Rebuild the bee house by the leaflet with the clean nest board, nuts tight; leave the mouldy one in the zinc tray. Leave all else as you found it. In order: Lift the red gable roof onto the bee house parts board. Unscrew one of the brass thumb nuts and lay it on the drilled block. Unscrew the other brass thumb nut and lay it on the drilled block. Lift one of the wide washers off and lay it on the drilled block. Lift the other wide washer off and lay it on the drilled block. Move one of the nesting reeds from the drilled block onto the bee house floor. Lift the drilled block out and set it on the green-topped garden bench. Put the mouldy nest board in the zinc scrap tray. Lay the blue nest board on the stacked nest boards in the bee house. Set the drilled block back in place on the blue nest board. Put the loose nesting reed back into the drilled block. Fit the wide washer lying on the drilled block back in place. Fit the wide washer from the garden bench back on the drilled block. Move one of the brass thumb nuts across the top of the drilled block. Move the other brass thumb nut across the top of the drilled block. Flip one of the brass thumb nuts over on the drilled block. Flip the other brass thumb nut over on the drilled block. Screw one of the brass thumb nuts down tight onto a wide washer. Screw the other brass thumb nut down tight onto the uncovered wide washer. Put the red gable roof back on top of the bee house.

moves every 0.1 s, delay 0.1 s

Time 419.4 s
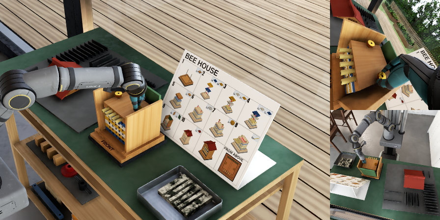C538 R485739565499600500533501594010t511523604i514554605m506537555e407683512

R499500499499566500500t504512497m500501498
R499500499500564499500
R499500500499564499500
R500500500499564499500t504509498
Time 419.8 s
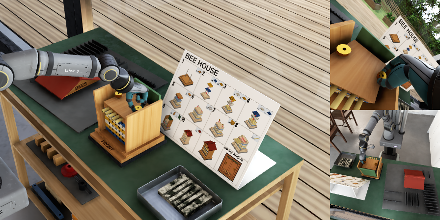C538 R485739565498600500591502542009t511525604i514556606m506538553e394675520

R500499500498558499500t502505499i500492498
R500499499498538498500t500501500i500498500
Rt499499500i500501500
Rt500499500i500501500
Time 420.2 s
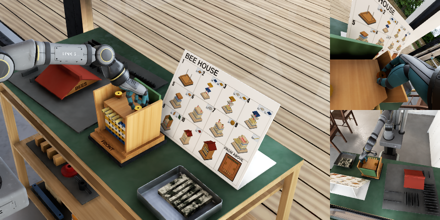C538 R485739566499600501597501476010t512525604i514557606m506538553e391678532

R500500500500492500500t500498500i500502500
R500500500500471501500t500497500i500502500
R500500500500452501500t500496500i500503500
R500500499500441500500
